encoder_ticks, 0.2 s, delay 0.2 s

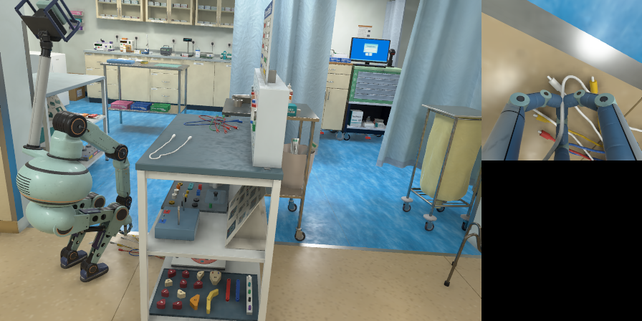R joints -8 106 57 -2 2 71, 343 71 38, 1 3 -100, 47 -88 -2, 0, tips 0 -7 133, 7 6 134, -4 3 133. Torso joints 11. Base. Camera -1008 -1672 1336, 79 51 -33, 56 -82 7
1962,3259,2694,2024,2075,2858,0,0,-7,133,7,6,134,-4,3,133,11,0,0,2048

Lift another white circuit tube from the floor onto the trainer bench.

1961,3202,2772,2008,2053,2876,0,0,2,127,-5,-2,124,7,-4,123,11,0,0,2048
